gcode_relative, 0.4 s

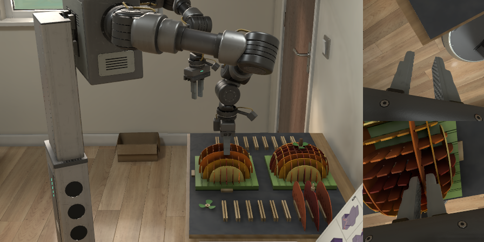R 375 -296 132, 1 0 -100, -40 -91 0, 9. L 453 115 185, 0 0 -100, -92 -40 0, 26. Base. Camera -353 -1663 888, 35 85 -39, 92 -39 -2

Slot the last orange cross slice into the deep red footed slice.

T1 G91 G1 X-0.8 Y-0.2 Z7.9 A0.0 B0.0 C0.0 S13.3
